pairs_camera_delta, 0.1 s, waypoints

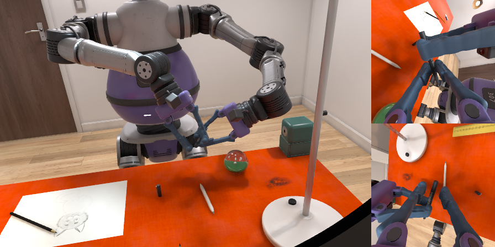R 25 44 704, 50 86 8, -85 47 23, 30. L 41 40 748, -85 47 23, -50 -86 -7, 8. Camera 498, -8 -90 -43

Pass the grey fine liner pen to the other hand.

R: position x=+0 y=+0 z=+0 rotation rx=+0.0 ry=+0.1 rz=-0.1 grip=+1 | L: position x=+0 y=+0 z=+0 grip=-8
